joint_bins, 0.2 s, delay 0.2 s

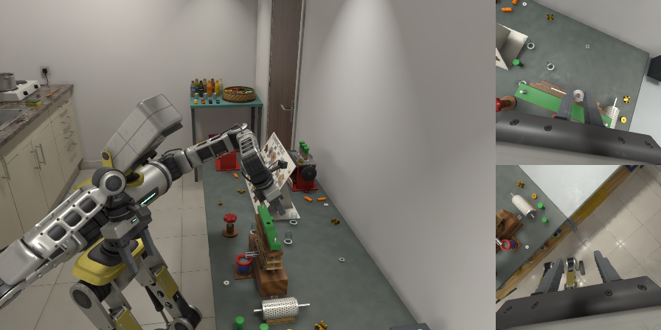R joints 135 72 -84 128 -62 109 -118, 295 -270 333, 29 0 -96, 0 -100 0, 57. L joints 117 31 -99 96 -95 100 -79, 507 176 268, 36 32 -88, 66 -75 0, 20. Torso joints 357. Base. Camera 775 -803 911, -33 84 -43, 93 37 2

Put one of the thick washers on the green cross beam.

128 128 128 128 128 128 128 133 126 111 131 114 128 125 120 38 128 128 128 128
